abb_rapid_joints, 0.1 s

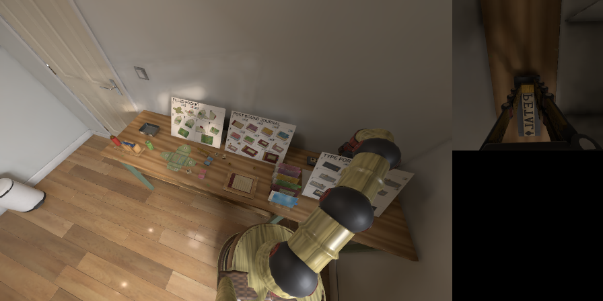R joints 44 54 20 51 0 55 -117, 587 -538 45, -1 0 -100, -96 29 1, 31. Torso joints 265. Base. Camera 52 185 928, 58 1 -81, 1 -100 0
MoveAbsJ [44.0,53.9,20.2,50.8,-0.1,55.2,-117.0], vmax, fine, tool0;
g_MoveTo 31.2;
Set_torso [265.4];
Set_base [0.0,0.0,0.0];

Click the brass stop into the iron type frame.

MoveAbsJ [44.0,54.0,20.2,50.8,-0.1,55.3,-117.0], vmax, fine, tool0;
g_MoveTo 44.5;
